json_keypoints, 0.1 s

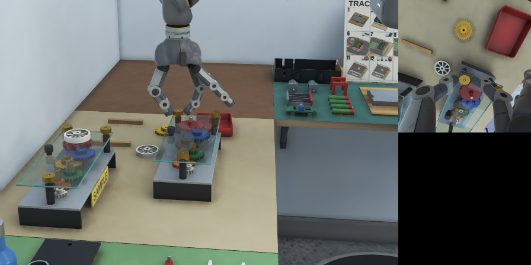R 622 87 116, 0 0 -100, -93 -36 0, 26, tips 0 -25 176, 30 125 157, 0 24 178, -30 125 157. Base. Camera 400 1452 603, 11 -92 -37, -99 -13 1
{"arm": {"points": [621.3, 87.4, 235.8, 643.0, 95.4, 115.9, 600.1, 78.9, 115.8], "thumb": [0.0, -25.3, 176.0], "index": [30.3, 124.6, 156.8], "middle": [0.0, 23.9, 178.2], "ring": [-30.3, 124.9, 156.7]}, "base": [0.0, 0.0, 0.000]}

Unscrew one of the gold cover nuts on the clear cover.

{"arm": {"points": [621.3, 87.2, 235.9, 634.0, 93.1, 116.0, 609.1, 80.9, 115.9], "thumb": [0.0, -21.7, 175.9], "index": [30.3, 125.1, 156.2], "middle": [0.0, 19.0, 178.2], "ring": [-30.3, 125.1, 157.2]}, "base": [0.2, 0.0, 0.000]}
